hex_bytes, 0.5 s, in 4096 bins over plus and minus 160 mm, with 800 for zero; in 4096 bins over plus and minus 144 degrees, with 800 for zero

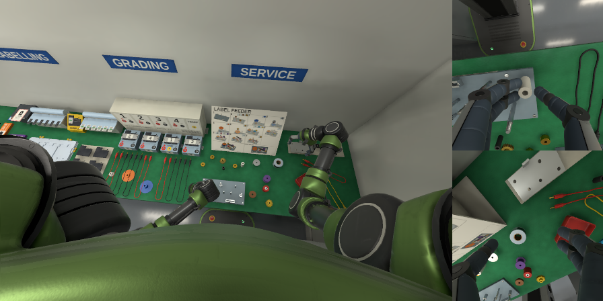R 399 819 399, 0 100 0, 82 0 -58, 91, tips 0 -55 146, 12 53 147, -12 53 147. L -140 932 164, 0 100 0, -95 0 31, 19, tips 0 19 146, 12 -17 147, -12 -19 147. Base. Camera 999, 0 91 42, 100 0 0

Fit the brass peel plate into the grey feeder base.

BACB586DB80080091F9988008E67FF80071E7FE80071E7FE3D89ED4227FC8007E2C8C8008008008007FA7F48008117FE800800800
